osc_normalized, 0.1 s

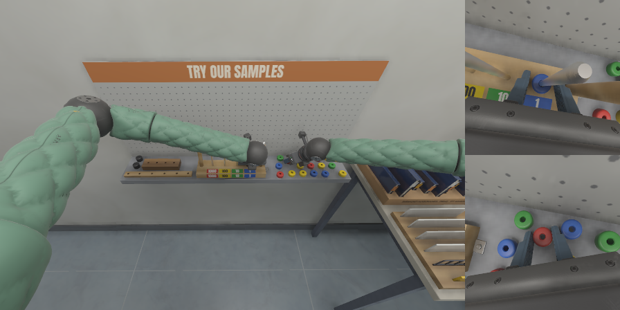R 778 -282 18, 52 24 -82, 41 -91 0, 31. L 738 -86 46, 57 0 -82, 0 -100 0, 41. Base. Head 0 44. Camera 147 -5 671, 72 0 -70, -1 -100 0

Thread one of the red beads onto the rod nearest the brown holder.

[0.002, 0.000, 0.006, 0.000, 0.000, 0.000, 0.56, -0.053, 0.000, 0.026, 0.000, 0.000, 0.000, 0.25, 0.000, 0.000, 0.000, 0.000, 0.000]
